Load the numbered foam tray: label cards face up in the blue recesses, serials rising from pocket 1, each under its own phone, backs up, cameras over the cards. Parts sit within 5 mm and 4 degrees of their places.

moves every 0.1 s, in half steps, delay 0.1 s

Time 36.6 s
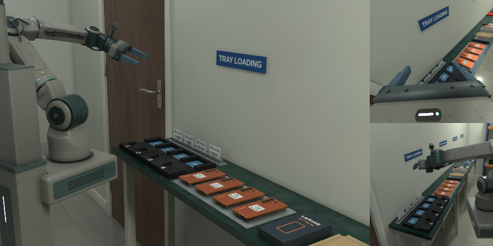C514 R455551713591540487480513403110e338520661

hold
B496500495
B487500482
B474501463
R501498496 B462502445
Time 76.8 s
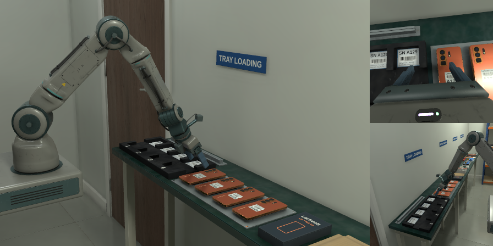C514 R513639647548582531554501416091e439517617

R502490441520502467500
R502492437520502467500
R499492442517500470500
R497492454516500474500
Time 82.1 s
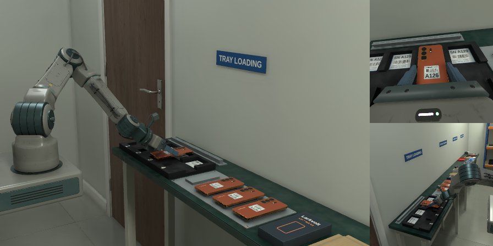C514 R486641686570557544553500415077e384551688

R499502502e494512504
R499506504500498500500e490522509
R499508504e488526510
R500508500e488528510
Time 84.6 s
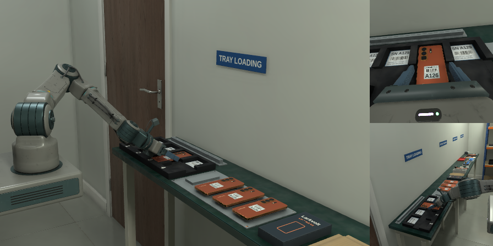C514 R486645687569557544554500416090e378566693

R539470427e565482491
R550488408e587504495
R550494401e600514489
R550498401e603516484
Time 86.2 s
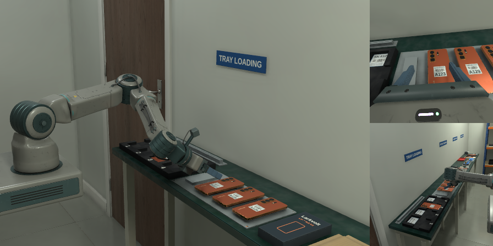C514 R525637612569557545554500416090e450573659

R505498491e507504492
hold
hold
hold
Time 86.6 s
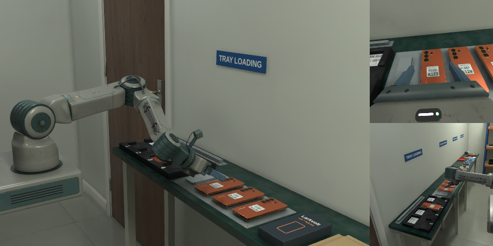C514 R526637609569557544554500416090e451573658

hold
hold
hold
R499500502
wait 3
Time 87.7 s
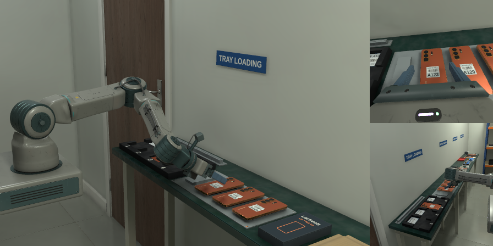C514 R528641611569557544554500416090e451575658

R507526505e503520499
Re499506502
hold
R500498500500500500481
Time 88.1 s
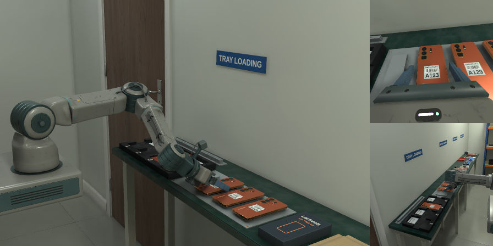C514 R530646612569557544554500416090e452579658

hold
R500500500
hold
R500500500500500500492
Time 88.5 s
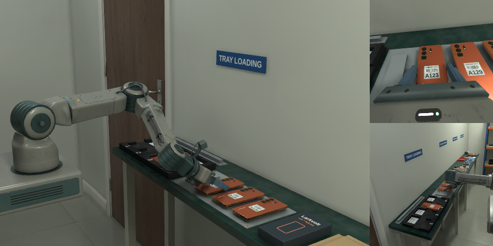C514 R530646612569557544554500416077e452579658

hold
hold
R499474502
R495450509e488468510
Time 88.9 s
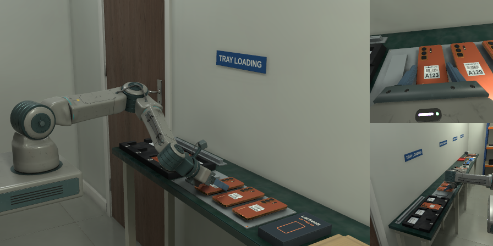C514 R530645612569557544554500416077e452578658

R476444536e463460538
R459462566e444466556
R447478587e427470567
R443492592e417476570
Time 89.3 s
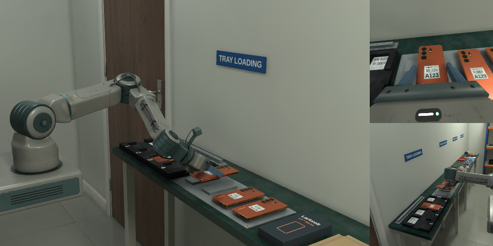C514 R524637621569557544554499416077e445572665

R443500592e412482568
R443500592e411482559
R443498594e404480555
R441498593e400480549
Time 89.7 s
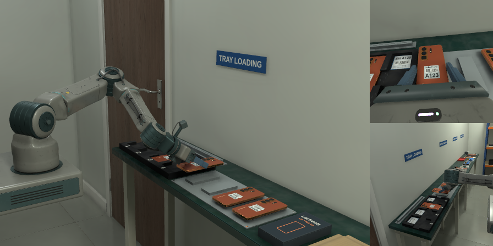C514 R512636641569557544554499416077e427568679

R441500593e398480542
R443500592e396480535
R443500592e394482528
R443498592e395482520
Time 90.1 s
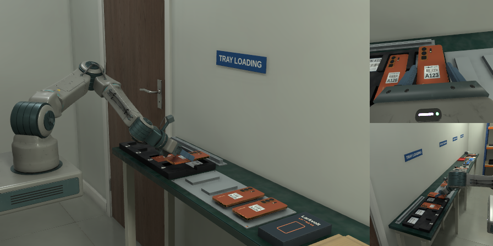C514 R500636660569557544554499416077e405564688

R443498594e393482515
R443500592e395482509
R443498594e399484502
R443498592
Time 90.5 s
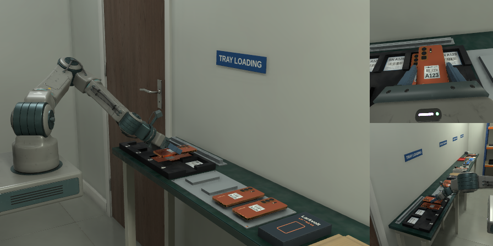C514 R487636683569557544554499416077e378559691

R443500592
R443500592e417494489
R443498594e405520491
R442498592e401542492
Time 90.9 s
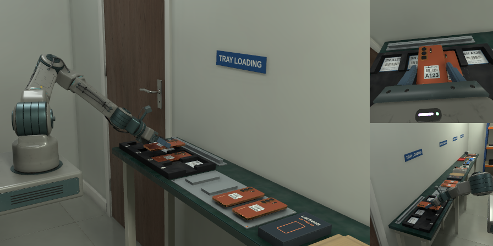C514 R475636703569557544554500416077e359559690

R443498594e410544489
R443498592501500498500e424536486
R444502590e438522484
R448506585e458516487
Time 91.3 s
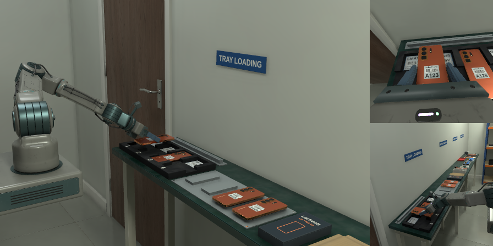C514 R463636722570557544554499416077e343566687

R462520563e472528494
R479530535e483538500
R491522512e495528502
Re496512501
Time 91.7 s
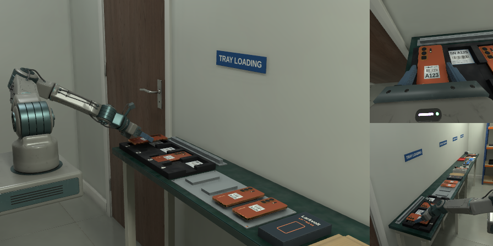C514 R457641731570557544554499416077e339570686

hold
R500500500
hold
R500502500
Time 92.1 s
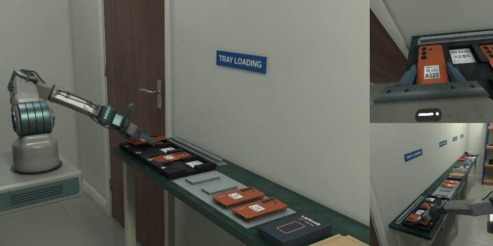C514 R457641732570557544554499416077e339571686

R498506499
R498508499
R500508500
R500508500
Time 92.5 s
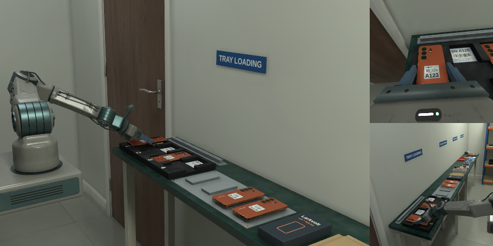C514 R457643732570557544554499416077e338573687

R500510500
R500508500
R501508498e496522501
R501508498e492526499
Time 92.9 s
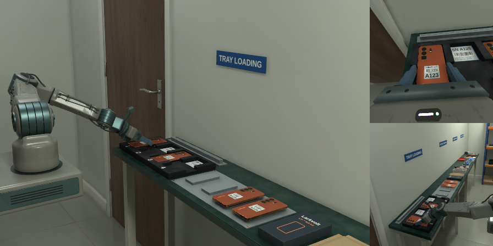C514 R457645732569557544554499416077e338575687

R500508500500500500513e490526498
R500506500e498516499
hold
hold
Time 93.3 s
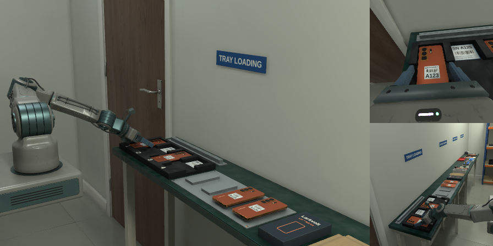C514 R457647732569557544554499416090e337579687

hold
hold
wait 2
R501472496
R507446488
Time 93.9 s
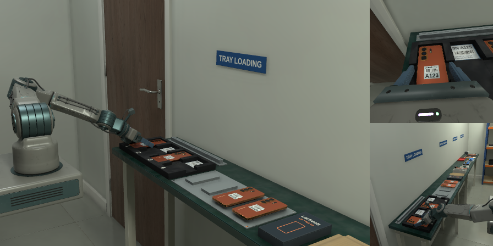C514 R457647732569557544554499416090e337580687

R525448454
R546472421
R558490404e530534517
R559496400
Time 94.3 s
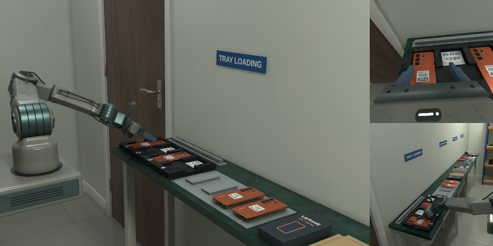C514 R463637720569557544554499416090e341576688

R558500398
R558500398e566532524
R560500398e577538523
R559500400e584534522
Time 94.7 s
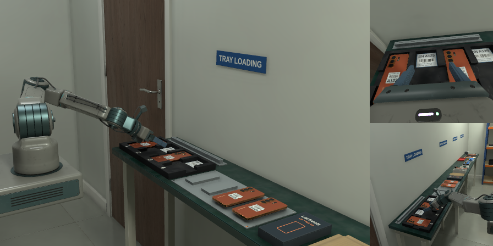C514 R474637701569557544554499416090e350581691

R558500398e596528517
R558498398e603522514
R560500398e614518509
R559500400
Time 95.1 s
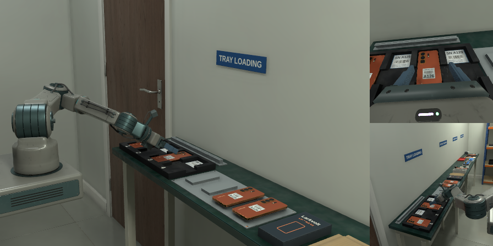C514 R488637677569557544554499416090e376588695

R557500399e622520491
R557498399501500498500e624526481
R557500399e628522469
R560500398e626518462
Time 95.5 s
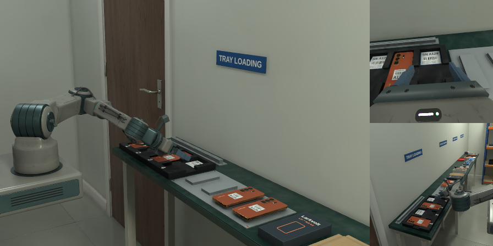C514 R499637659570557544554499416090e395591693

R558500398e623516453
R557498399e622488444
R557500399e622464433
R557498399
